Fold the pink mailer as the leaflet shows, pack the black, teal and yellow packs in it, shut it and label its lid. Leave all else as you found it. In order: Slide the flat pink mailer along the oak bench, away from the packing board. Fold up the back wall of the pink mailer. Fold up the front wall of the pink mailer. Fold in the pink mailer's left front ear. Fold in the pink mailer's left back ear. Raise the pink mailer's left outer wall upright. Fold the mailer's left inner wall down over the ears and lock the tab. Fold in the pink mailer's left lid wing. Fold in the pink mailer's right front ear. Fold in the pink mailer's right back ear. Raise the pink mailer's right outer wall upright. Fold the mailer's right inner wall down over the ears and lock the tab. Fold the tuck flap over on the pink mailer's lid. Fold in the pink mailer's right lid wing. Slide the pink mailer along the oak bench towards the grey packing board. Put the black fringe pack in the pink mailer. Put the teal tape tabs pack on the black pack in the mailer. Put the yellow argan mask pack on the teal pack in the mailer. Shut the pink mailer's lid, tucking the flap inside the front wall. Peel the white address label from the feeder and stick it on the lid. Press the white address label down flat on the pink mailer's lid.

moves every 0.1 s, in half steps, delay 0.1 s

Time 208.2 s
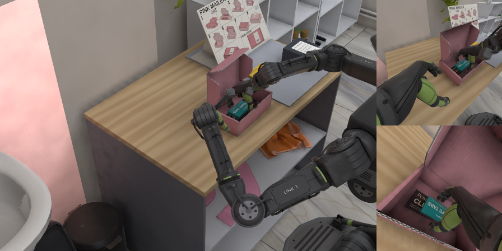C541 R543786600500600500422500563069t515505624i524588625m506589626r490540562l478540557e630745621 L520761550549582530553500415069t515496624i524411625m506411625r490460566l478461560e537762457

R506474499t500498500i500502500m500502500r500500502l500500502
R511432498500498500500r500500502e501460504
R528414492r500500502l500500501
R553428481500498500500
R574454488
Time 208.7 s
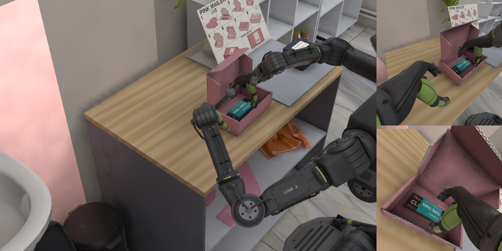C541 R547773598500600500422500562072t515503624i524590625m506590626r490540565l478539560e631739622 L520761550549582530553500415069t515496624i524411625m506411625r490460566l478461560e537762457

R586474511
R586488537
R576494564e579502548
R569496579e585500543
R566496582e588500538
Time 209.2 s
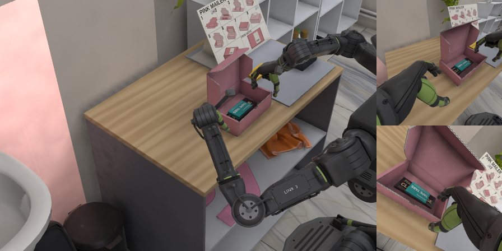C541 R568768607500600500421499562072t515503624i524590625m506590626r490540565l478539560e647737633 L520761550549582530553500415069t515496624i524411625m506411625r490460566l478461560e537762457

R558496582
R544496590
R522498595500502500500
R495498597500504500500
R475496597
